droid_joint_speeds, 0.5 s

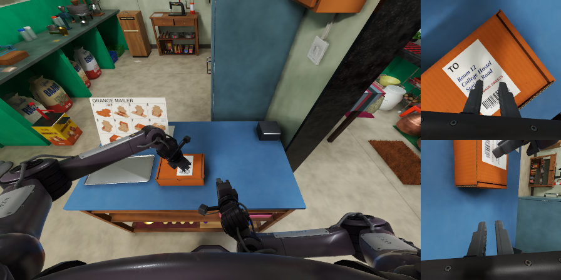R joints 27 35 -100 116 69 -52 -67, 407 -36 954, 81 17 -56, 55 11 83, 13. L joints 58 38 -79 87 -60 -24 83, 523 125 901, 20 -18 -96, -69 -73 -1, 23. Torso joints 860. Base. Head 0 50. Camera 135 0 1566, 64 0 -77, 0 -100 0

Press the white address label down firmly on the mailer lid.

[0.01, 0.00, 0.01, -0.01, -0.04, -0.01, 0.03, 0.88, -0.07, -0.01, -0.03, -0.03, 0.09, -0.02, -0.05, 0.79, 0.000, 0.000, 0.000, 0.002, 0.00, 0.00]
